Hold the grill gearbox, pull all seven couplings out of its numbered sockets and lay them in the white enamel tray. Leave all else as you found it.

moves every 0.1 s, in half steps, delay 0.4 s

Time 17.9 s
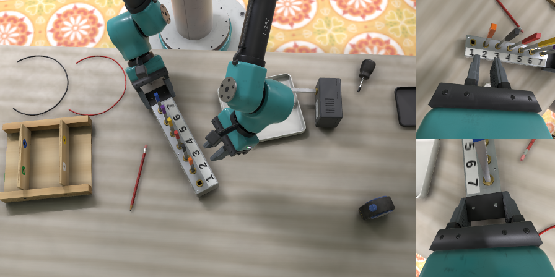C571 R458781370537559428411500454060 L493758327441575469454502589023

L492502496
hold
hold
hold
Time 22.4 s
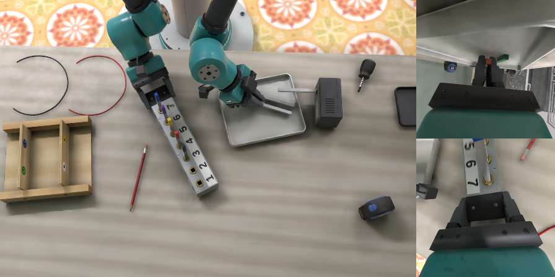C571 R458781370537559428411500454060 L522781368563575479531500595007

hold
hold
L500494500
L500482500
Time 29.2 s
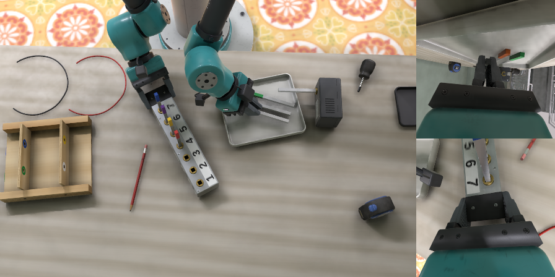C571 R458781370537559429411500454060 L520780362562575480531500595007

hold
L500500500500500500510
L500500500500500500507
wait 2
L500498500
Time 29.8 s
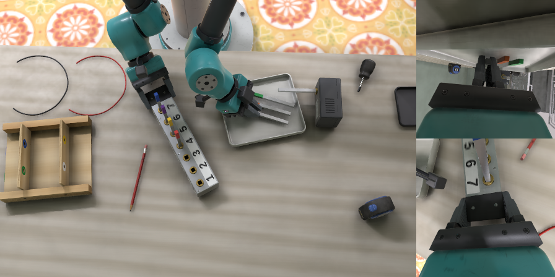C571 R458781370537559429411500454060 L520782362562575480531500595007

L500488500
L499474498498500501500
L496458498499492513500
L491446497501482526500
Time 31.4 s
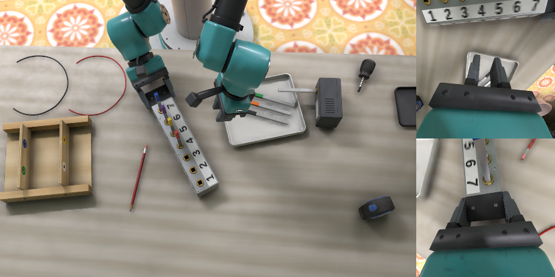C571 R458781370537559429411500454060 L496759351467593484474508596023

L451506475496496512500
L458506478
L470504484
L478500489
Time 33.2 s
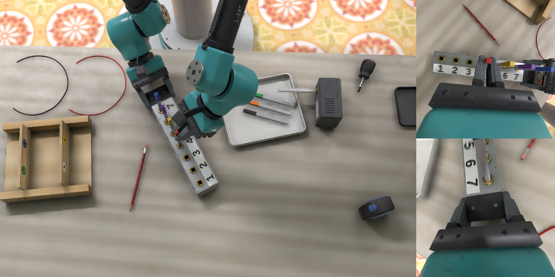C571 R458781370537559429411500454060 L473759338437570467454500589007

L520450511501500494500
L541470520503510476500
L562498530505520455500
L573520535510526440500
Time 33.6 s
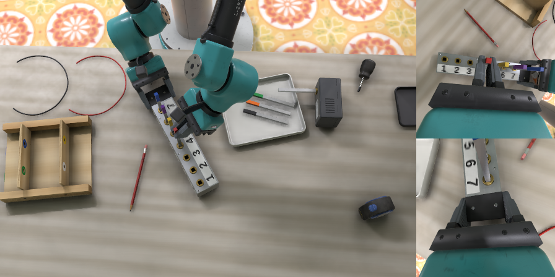C571 R458781370537559429411500454060 L473752338437571467454500589007

L573530535510530430500
L570540532509530426500
L569542530510528423500
L567542527510528423500
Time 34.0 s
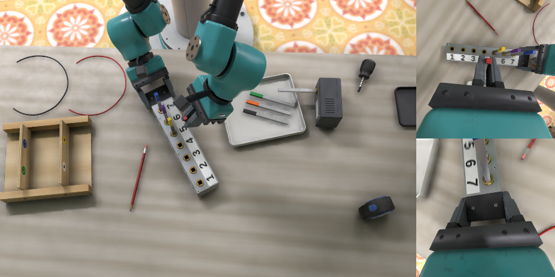C571 R458781370537559429411500454060 L482746342448581473461506592007

L565544523507530422500
L562548523505532423500
L555548520503532427500
L547550516502530436500
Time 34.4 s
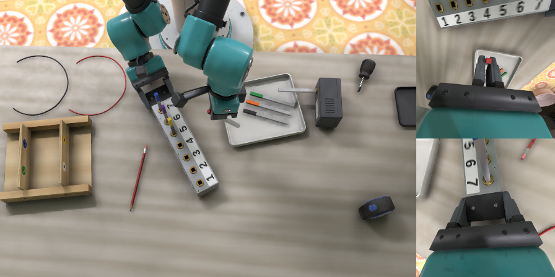C571 R458781370537559429411500454060 L498753349494599486488513598007

L537550511500526451500
L523546508501518470500
L511534505504508488500
L504520502
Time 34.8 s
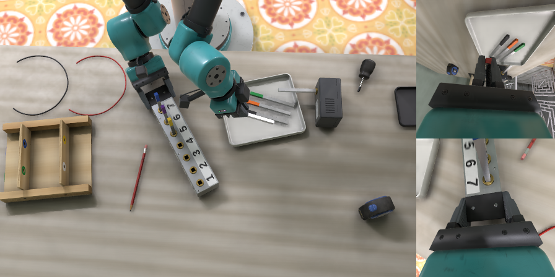C571 R458781370537559429411500454060 L511763354545588485517508598007

hold
L500502500
hold
hold
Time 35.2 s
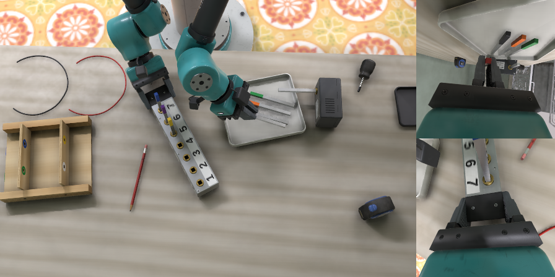C571 R458781370537559429411500454060 L517772356562575479532501595007

L500506500
L500516500
L500528500499500498500
L499534498
L499532498
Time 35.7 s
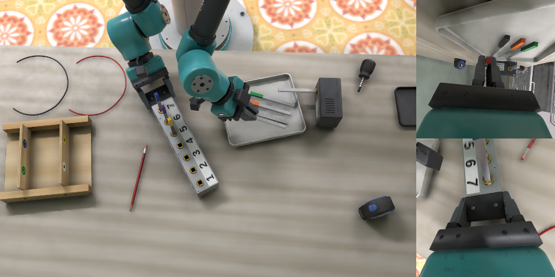C571 R458781370537559429411500454060 L517773356562575479532500595007

L500522500
L500510500
L500504500
hold
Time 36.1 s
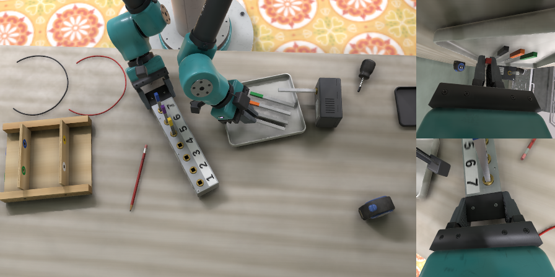C571 R458781370537559429411500454060 L517779356563575479532500595007

hold
L500500500500500500510
L500500500500500500507
hold
hold
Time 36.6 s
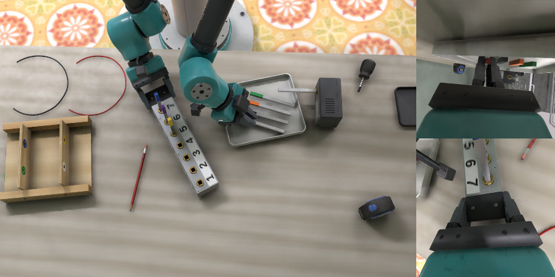C571 R458781370537559429411500454060 L517782356563575479532500595007

L500496500
L500484500
L498470501499498506500
L494454502501490519500
L488446504502482535500
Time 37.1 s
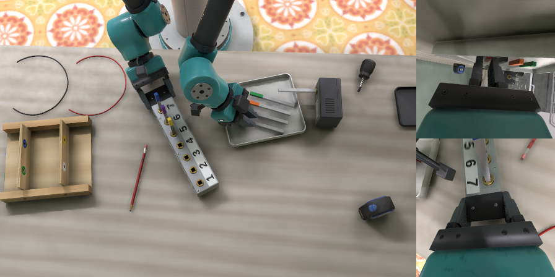C571 R458781370537559429411500454060 L517782356563575479532500595014

L476446504503474554500
L463454506505470567500
L450456505502472574500
L441462502499472576509
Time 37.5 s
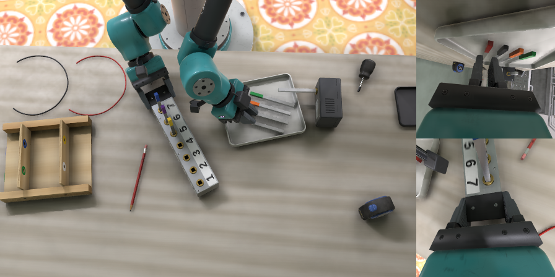C571 R458781370537559429411500454060 L516775356559579481529502596014

L436470498496472576500
L429476493494472575500
L430484490492472569500
L431490485492470566500
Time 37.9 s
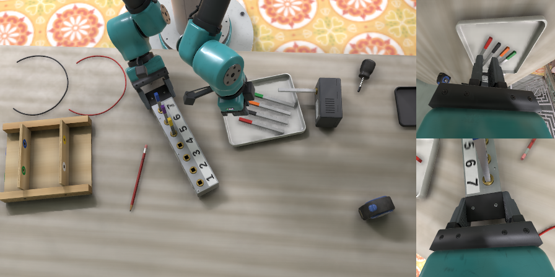C571 R458781370537559429411500454060 L509765357519598491506508600014

L433494481492468562500
L435498477493466556500
L439502474494474541500
L442506472496486522500
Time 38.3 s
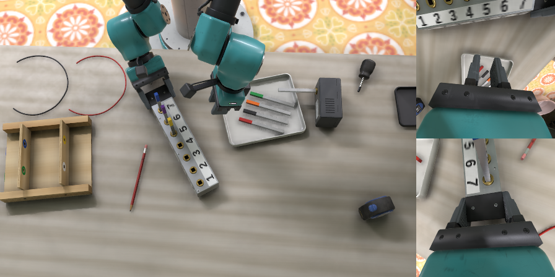C571 R458781370537559429411500454060 L494759356468593485479509597023

L451504475497496509500
L462504480
L473502485
L478502489
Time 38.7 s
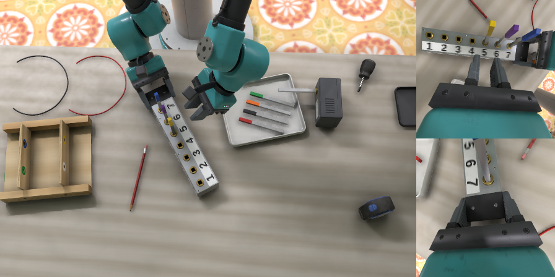C571 R458781370537559429411500454060 L480758351440574469456501590023

L488500494
hold
hold
L500500500500500500477
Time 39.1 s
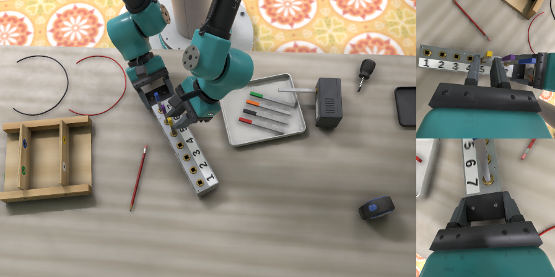C571 R458781370537559429411500454060 L471759347437571467454500589023

hold
hold
hold
hold
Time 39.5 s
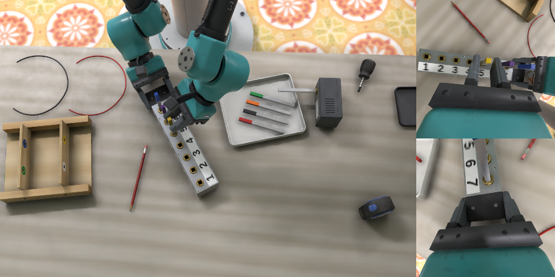C571 R458781370537559429411500454060 L469759346437571467454500589023

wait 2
L500492500
L500482500
L501464502
L503450501
L512444506502500499500
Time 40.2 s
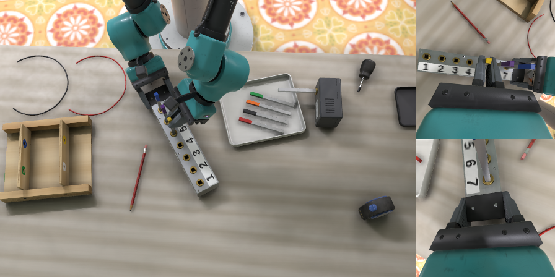C571 R458781370537559429411500454060 L469759346437571467454500589007

L523452516501502494500
L545472530506512477500
L565502545510522454500
L571522550512528440500
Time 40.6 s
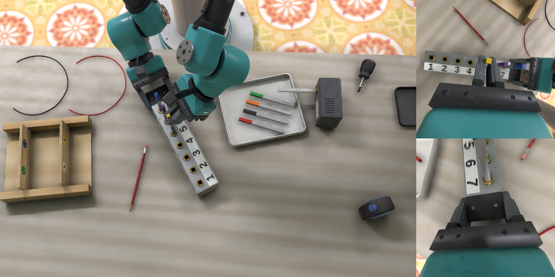C571 R458781370537559429411500454060 L469752346437571467454500589007

L570530549514530432500
L571536546514530425500
L570538544510528423500
L567540541507528422500
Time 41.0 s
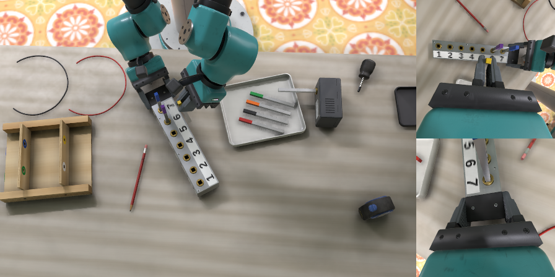C571 R458781370537559429411500454060 L477746351445579473460503591007

L566542539507530422500
L561544536504532424500
L559548532499536428500
L548550527497534439500
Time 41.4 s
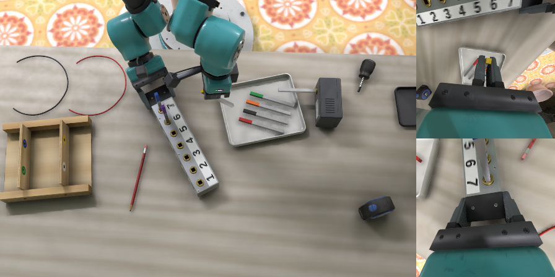C571 R458781370537559429411500454060 L494753362494599490488509599007

L538552523497528453500
L525546515501516473500
L512536506504506488500
L505520504
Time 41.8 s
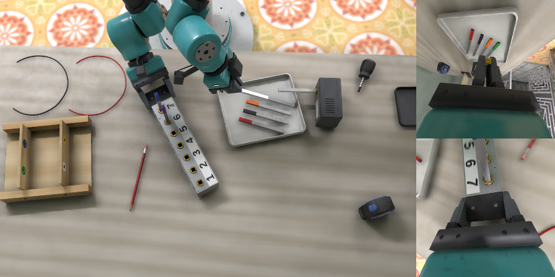C571 R458781370537559429411500454060 L508762370546588486517506598007

L501508502
hold
L500500500
hold
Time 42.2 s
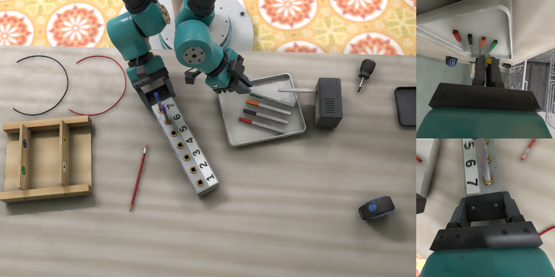C571 R458781370537559429411500454060 L514772374563575479531501595007

L500508500
L500516500
L500528500
L500534500
L500532500
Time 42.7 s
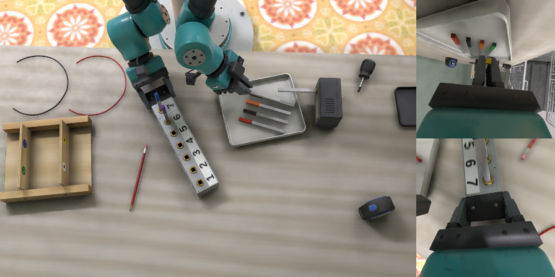C571 R458781370537559429411500454060 L514773374563575479531500595007

L500520500
L500510500
L500504500
hold
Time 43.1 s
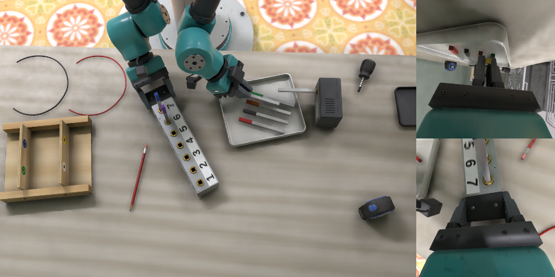C571 R458781370537559429411500454060 L514780374563575479531500595007

hold
L498500501500500500510
L500500500500500500507
L500500500
hold
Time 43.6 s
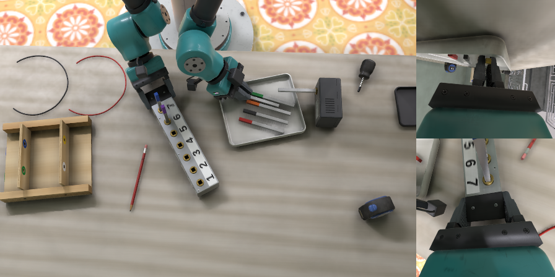C571 R458781370537559429411500454060 L514782374563575479531500595007

L500496500
L500484500
L497468499501498504500
L493452500503490518500
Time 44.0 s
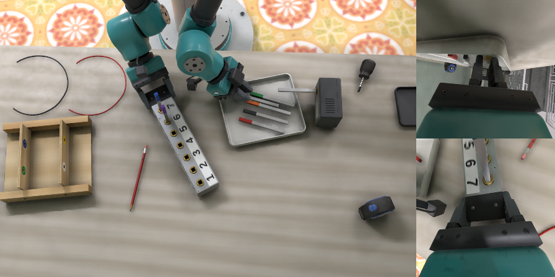C571 R458781370537559429411500454060 L514782374563575479531500595014

L484442499504480534500
L473446497508472550500
L464454493509468562500
L452460487505470570500
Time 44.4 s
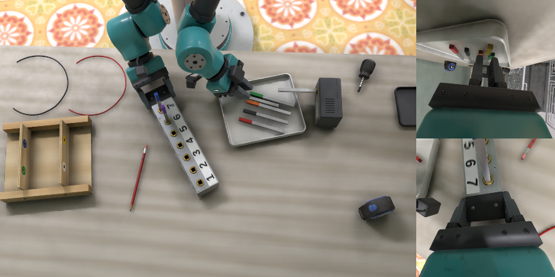C571 R458781370537559429411500454060 L514777374561577481530501595014

L443464484500472573509
L436472478497474573500
L434478475493474571500
L435486472491472567500
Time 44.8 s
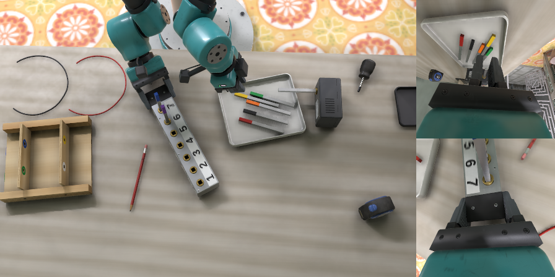C571 R458781370537559429411500454060 L507765373528596495508503600014

L436490471491470565500
L435494469490470560500
L437498468489468554500
L441502468489470544500
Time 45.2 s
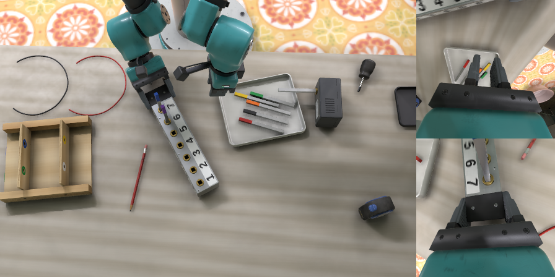C571 R458781370537559429411500454060 L493759368476597491485505599023

L441504468492480530500
L446506472496492515500
L454506479
L464502483
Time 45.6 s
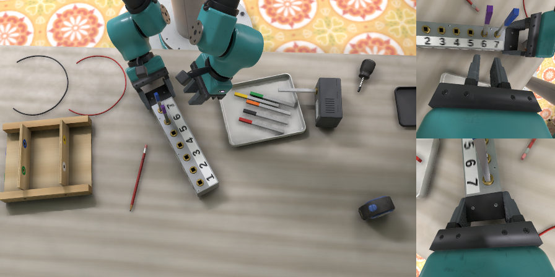C571 R458781370537559429411500454060 L479758361443578474460502592023

L474500487
L484502491
L492502496
hold
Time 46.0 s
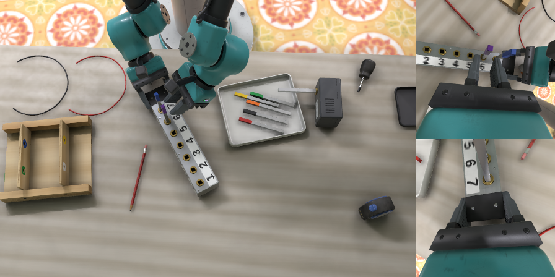C571 R458781370537559429411500454060 L468759355437571468455500589023

hold
L500500500500498500477
hold
L500500500500500500500
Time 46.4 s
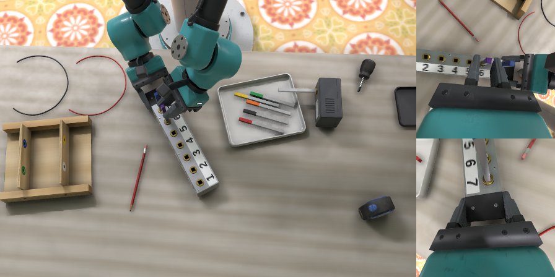C571 R458781370537559429411500454060 L465759354437571468455500589023

hold
hold
L501492502
L501482502
L500464500
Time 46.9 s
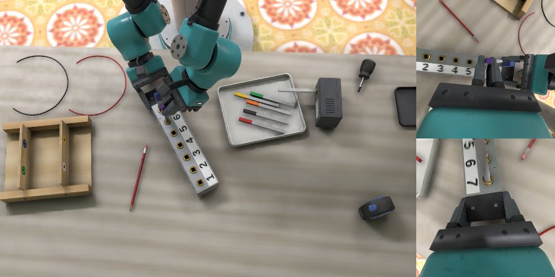C571 R458781370537559429411500454060 L465759354437571468454500589008

L503450501
L511446505500500500500
L524450510499502496500
L547474519503514476500
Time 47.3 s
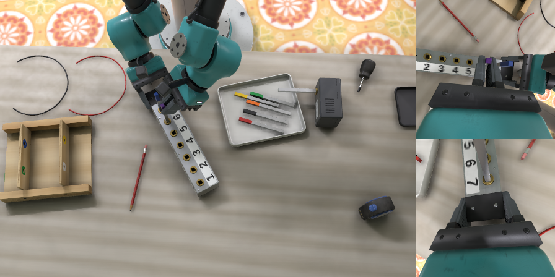C571 R458781370537559429411500454060 L465757354437571468454500589007

L569500525506526457500
L575522528509530443500
R500502500500502500500 L574530526511530434500
L573536525512530429500
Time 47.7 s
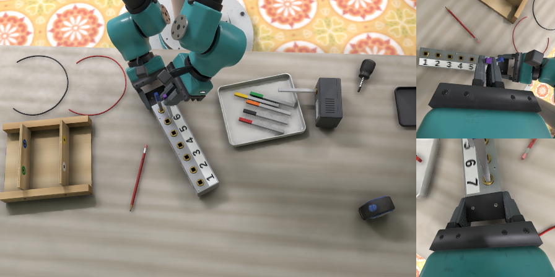C571 R458781370537559429411500454060 L469746356439573469456502590007

L574540522509530426500
L571544519507530422500
L567542517505528423500
L565544516501528424500
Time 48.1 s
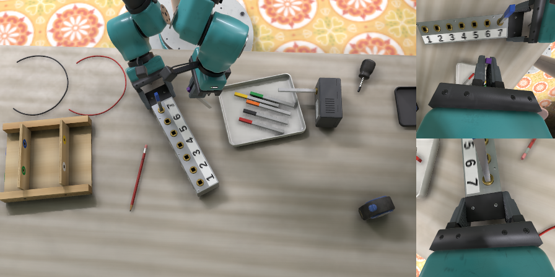C571 R458781370537559429411500454060 L485750361471595485480509598007

L561546514498530423500
L550548509496530435500
L539552507496526449500
L528546505499518467500
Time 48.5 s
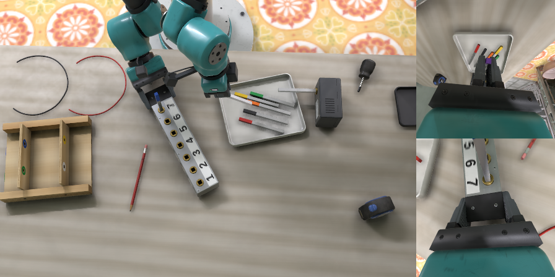C571 R458781370537559428411500454060 L501759365524597490507508599007

L514536503503508486500
L504522502502502496500
hold
hold
